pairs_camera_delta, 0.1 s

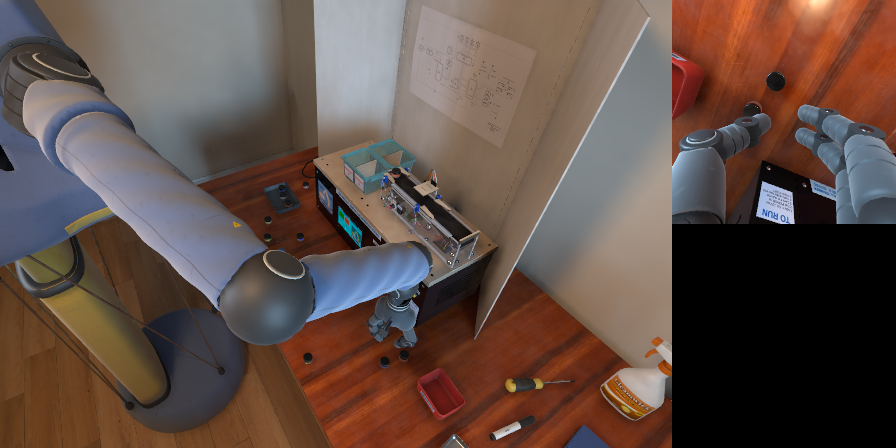R 156 327 1087, -1 70 71, -82 -42 40, 31, tips 0 -27 177, 15 26 178, -15 26 178. Base. Camera 1077, 1 -71 -71

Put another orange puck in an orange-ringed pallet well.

position x=+41 y=+23 z=-10 rotation rx=-0.4 ry=+2.1 rz=+1.4 grip=+1 thumb thumb_x=+0 thumb_y=+0 thumb_z=+0 index index_x=+0 index_y=+0 index_z=+0 middle middle_x=+0 middle_y=-1 middle_z=+0 | base forward=+0 left=+0 turn_left=+0.0
